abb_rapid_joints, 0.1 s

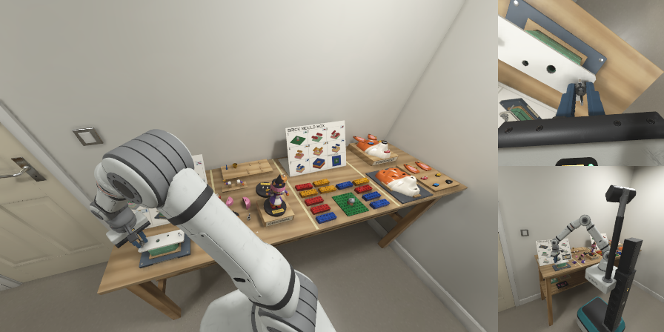R joints -45 35 101 0 45 14, 442 387 91, 0 0 -100, -53 85 0, 16. Torso joints 492. Base. Camera 3 118 715, 72 -29 -63, -37 -93 0
MoveAbsJ [-45.4,34.5,100.8,-0.1,45.0,13.7], vmax, fine, tool0;
g_MoveTo 15.7;
Set_torso [492.1];
Set_base [0.0,0.0,0.0];

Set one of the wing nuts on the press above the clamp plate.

MoveAbsJ [-45.4,34.5,100.9,-0.1,44.9,13.8], vmax, fine, tool0;
g_MoveTo 39.7;
